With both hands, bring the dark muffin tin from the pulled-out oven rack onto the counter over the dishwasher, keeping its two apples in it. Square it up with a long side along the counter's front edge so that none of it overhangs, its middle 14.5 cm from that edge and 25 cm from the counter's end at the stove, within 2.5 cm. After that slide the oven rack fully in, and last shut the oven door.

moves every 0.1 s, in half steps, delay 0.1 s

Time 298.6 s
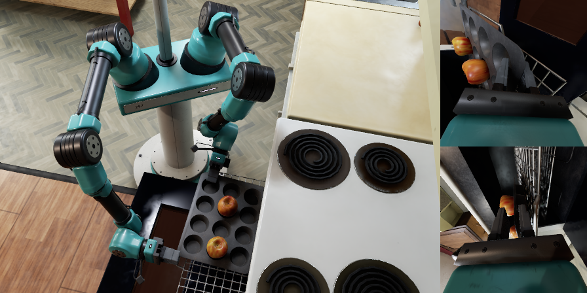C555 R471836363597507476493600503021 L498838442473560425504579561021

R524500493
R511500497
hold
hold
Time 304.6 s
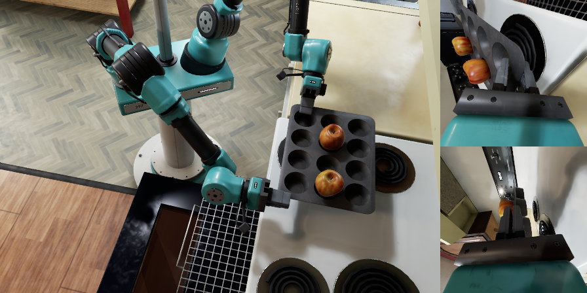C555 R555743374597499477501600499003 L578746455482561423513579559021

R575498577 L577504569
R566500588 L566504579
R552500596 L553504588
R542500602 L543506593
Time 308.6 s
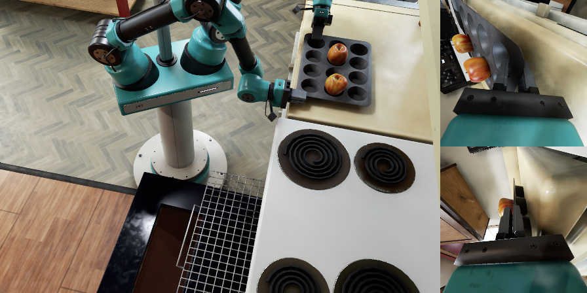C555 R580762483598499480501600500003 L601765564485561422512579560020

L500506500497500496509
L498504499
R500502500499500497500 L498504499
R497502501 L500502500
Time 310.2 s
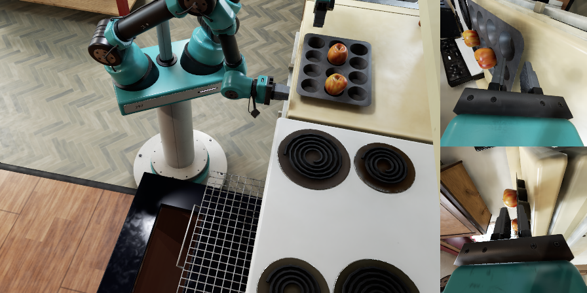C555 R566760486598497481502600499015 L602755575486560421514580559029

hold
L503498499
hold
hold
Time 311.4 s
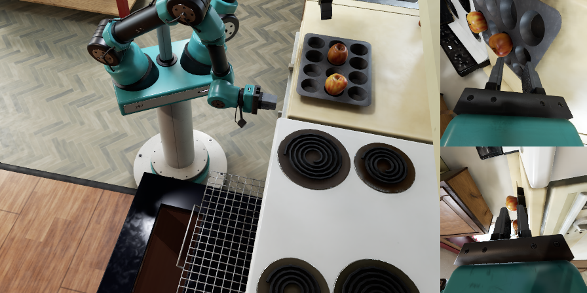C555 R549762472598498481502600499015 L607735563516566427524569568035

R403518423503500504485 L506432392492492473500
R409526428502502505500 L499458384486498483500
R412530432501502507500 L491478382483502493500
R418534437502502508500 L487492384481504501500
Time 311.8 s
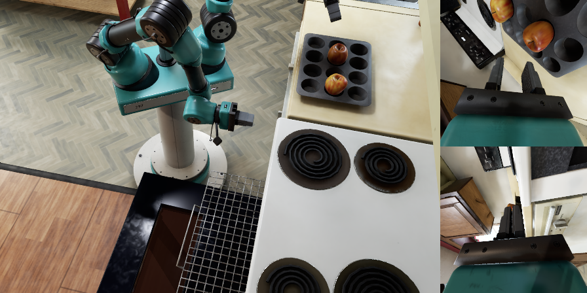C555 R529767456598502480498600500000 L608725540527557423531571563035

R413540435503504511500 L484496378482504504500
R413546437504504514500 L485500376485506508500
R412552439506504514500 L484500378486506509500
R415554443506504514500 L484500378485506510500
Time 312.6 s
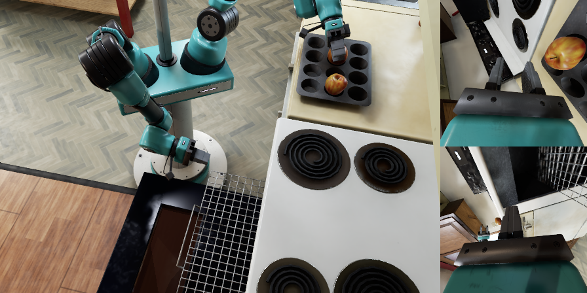C555 R490790429593524474477597508000 L600724486513543411523586545035

R400562432507506517500 L451506367494502520500
R400562432506506519500 L443510374496502520500
R400562437506506519500 L433512380496502520500
R401566440505504516500 L423514386497502523500
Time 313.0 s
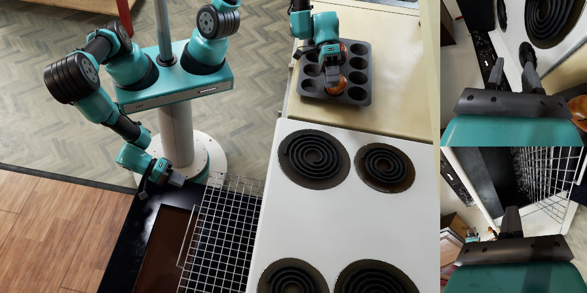C555 R468803414588538471465593513000 L588726458506541409510590541035

R400572449505504516500 L414518394498502524500
R397578456505504516500 L403520402499500522500
R401582469505502516500 L394522413501500523500
R400588480504502514500 L386526420503500524500
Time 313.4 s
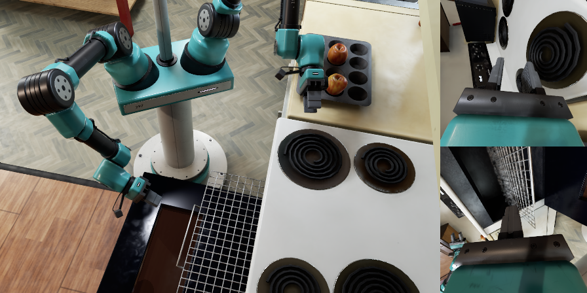C555 R446820404582549471455587517000 L568730436498541409494591541035

R403592495503500511500 L385532431503498524500
R406596506503500511500 L384538437504496522500
R413596519502498508500 L385548447506494522500
R418600531501496507500 L382558452509494521500
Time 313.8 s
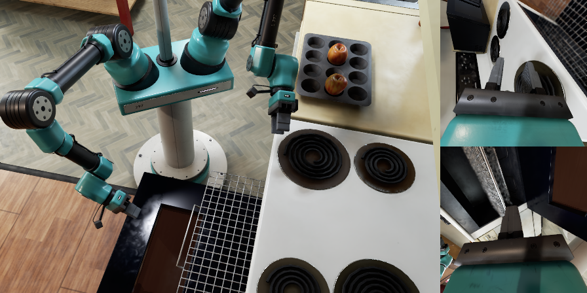C555 R425841405579555472448583519000 L543739422494543410477587543035

R424598543500496504500 L387566464511492517500
R430598551501496503500 L391576471512490516500
R432598559502494501500 L393584479513486514500
R439596563500494500500 L400588487514484512500
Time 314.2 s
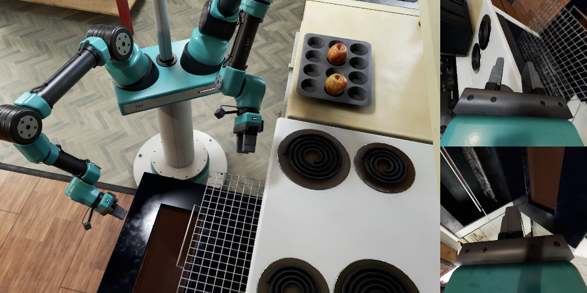C555 R409862416578557476446582517000 L519755415495550413463580548035

R440598565500494500500 L401594494514482508500
R439600567500494500500 L405600499516480504500
R441600563499494502500 L411602504515478501500
R444600561499494502500 L415604511513478498500
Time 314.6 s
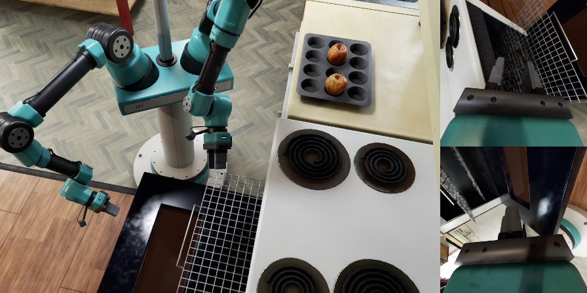C555 R396884431579557479445582514000 L498776414506559419452573550035

R456604551502494501500 L415606511512476495500
R471606537502496501500 L416606512509474491500
R489598521500498500500 L416606512508472489500
R501584512 L418606513507470488500
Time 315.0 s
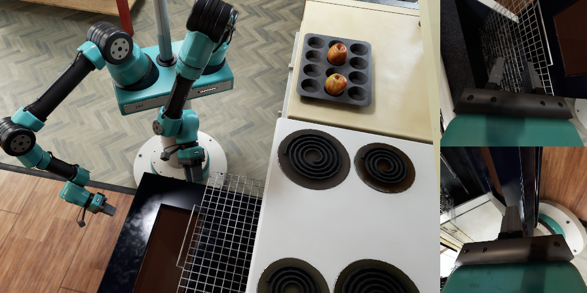C555 R389907439580557482444582513000 L480799417524563427447572545035

R505558503 L433606507504466488500
R504538500 L449610502501464489500
R503518499 L475606496501460494500
L499602490500456496500
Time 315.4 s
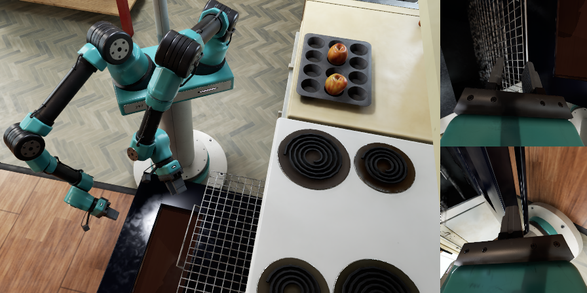C555 R390916440580557482444582513000 L468822417548562438442576531035

L517590484500456496500
L526574485501462498500
L530552482500474500500
L528534481
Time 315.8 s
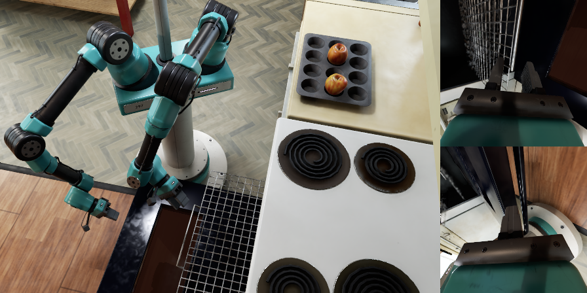C555 R390916440580557482444582513000 L473839414564561454437577514035

L527526480
L526526482
L524522481
L520518484
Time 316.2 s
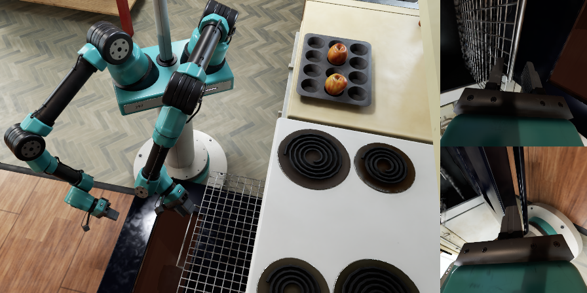C555 R390916440580557482444582513000 L479844410565561454437577514035

L516516488
L510510494500500500464
L504504497
hold
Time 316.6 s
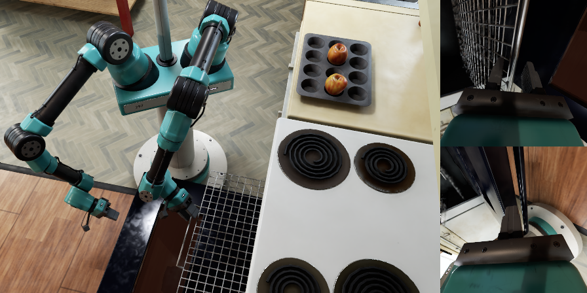C555 R390916440580557482444582513000 L482846408565561454437577514027

L501500498
hold
L500500500
hold
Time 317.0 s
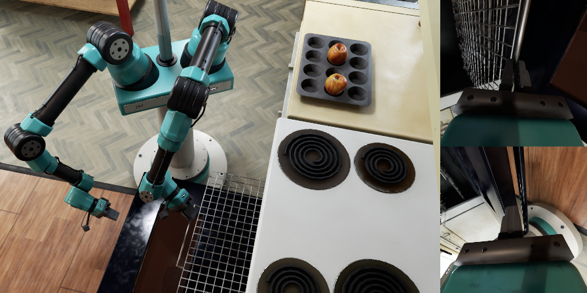C555 R390916440580557482444582513000 L482846408565561454437577513008

hold
R503504499 L510502499
R505508498499500497500 L523502494
R513516498498500495500 L547502489
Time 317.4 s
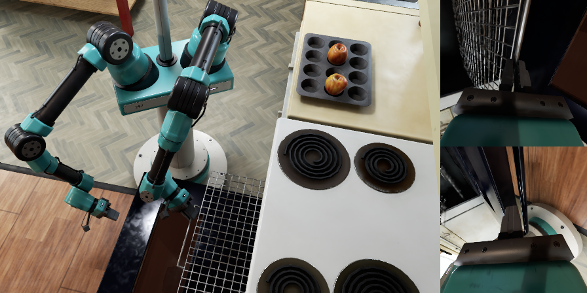C555 R391916439580557482445582513000 L484846407565561454437577513008

R515522497499500493500 L570502483
R516524495499500493500 L591502479
R516526495499500493500 L602502475
R518526496498500492500 L610502473
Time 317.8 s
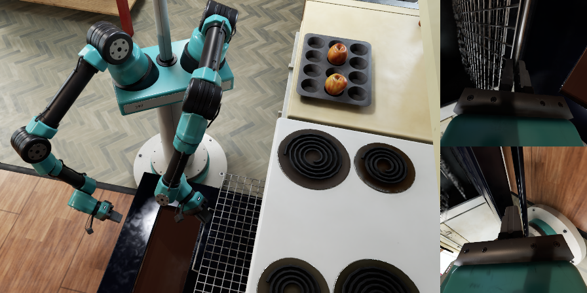C555 R394922439583552482449585512000 L501846404565561454437577513008

R520524497497500494500 L610502473
R521522495498500495500 L610502473
R521520495500500496500 L611502471
R518518496499500497500 L608502472
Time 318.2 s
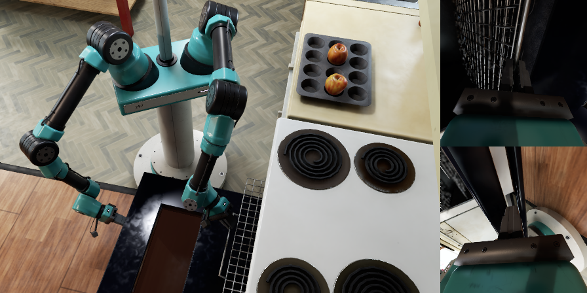C555 R398926438586548481453588511000 L524846399565561454437577513008

R525520495 L606502471
R533522493 L592502472502502501500
R543528491503498499500 L576500477
R550532491 L558500481
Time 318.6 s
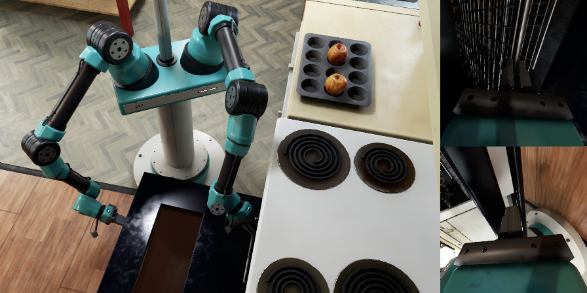C555 R398926438587545480456589509000 L544846394564561454437576514008

R559536488 L541500483
R500500500500500500510 L498500499500500500500
R500500500500500500505
hold
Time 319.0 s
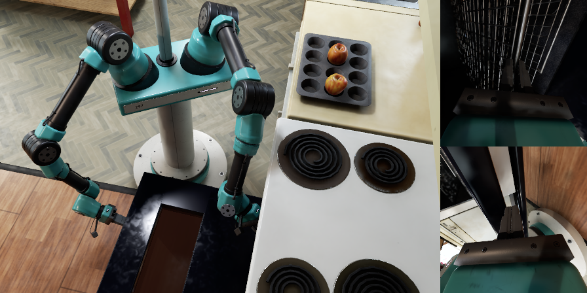C555 R398926438588543479458590508003 L547846394564561454437576513008

R507504499 L501500503
hold
L501500503
L504502502
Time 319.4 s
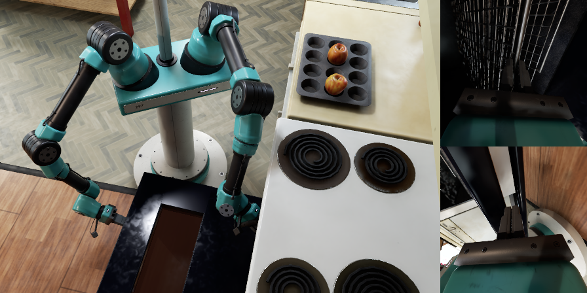C555 R398926438588543479458590509001 L547846394564561454437576513008

L506502501
R504504500 L515502497
L522502494
L522502494
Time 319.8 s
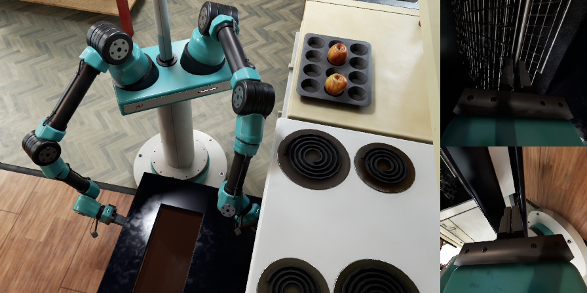C555 R398926438588543479457590509000 L549846393564561454437576513008

L516502495
L509502496
hold
R503502499
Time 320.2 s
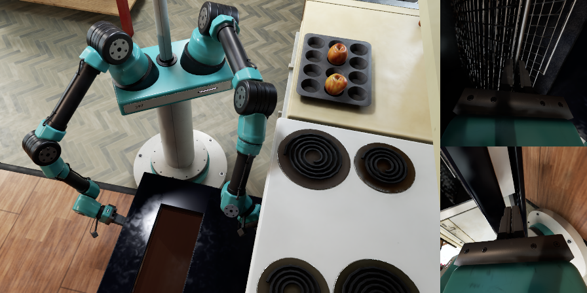C555 R398926438588544479457590509000 L550846393564562454437576513008

hold
L507502495500500500524
hold
R503506499503500504500 L506502497500500500527
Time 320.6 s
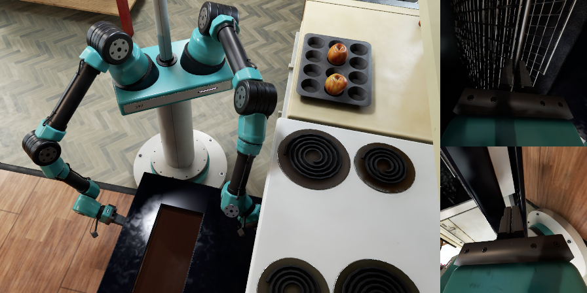C555 R398926438588544479457590509000 L551846393564562455437576513018

R504508500504498505500 L495496504
R504510500504498505500 L488488509
R508514498 L474474518
R508514498502500505500 L460460528
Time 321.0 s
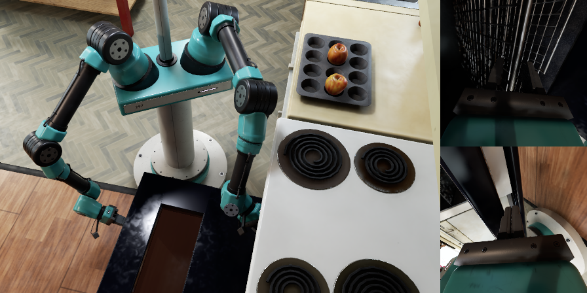C555 R399928438587546481455589510000 L549844395564562454437576513036

R510510499 L449440536
R513508498 L443430542
R514508496 L443420542
R515510497 L445414539
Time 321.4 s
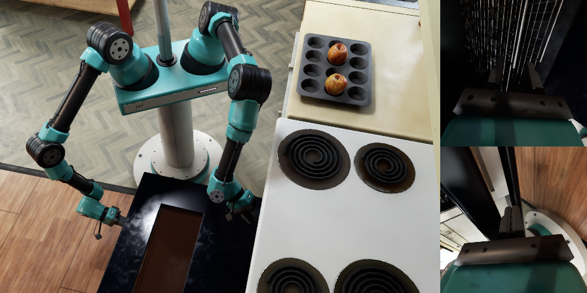C555 R402931437586548481453588511000 L537829403564561454437576513036

R515510497 L451412537
R515508497 L451408537
R511506497 L459406539
R508504498 L467406544
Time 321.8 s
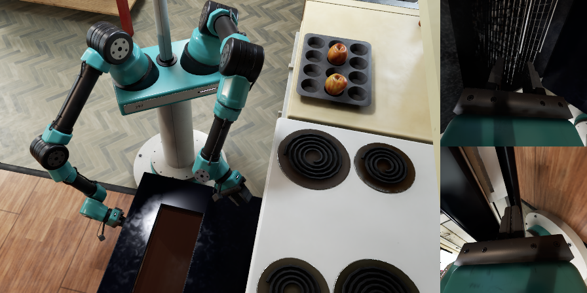C555 R405932436586548481453588511000 L526810411564562454437576513036

R505502498 L481406551
L495406556
L511410560
L523414562
